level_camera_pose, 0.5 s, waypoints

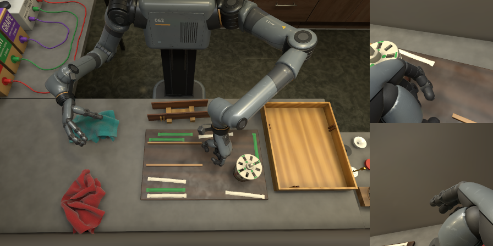R -334 757 321, 80 47 -37, -24 -32 -92, 96, tips 17 -13 122, 29 106 123, 6 107 125, -18 107 121. L 114 839 240, -41 91 -7, -68 -25 69, 14, tips 17 -23 107, 25 -63 108, 6 -44 74, -13 -41 66. Base. Camera 945, 2 91 41, 100 -2 0
R417689330580547463476468408096t500500500i500500500m500500500r500500500 L529710310459591493432475569014t500500500i500500500m500500500r500500500 B500500500

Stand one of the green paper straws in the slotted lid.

R416689330 L516715295456590498462483591009t500495500i500502500m500500499
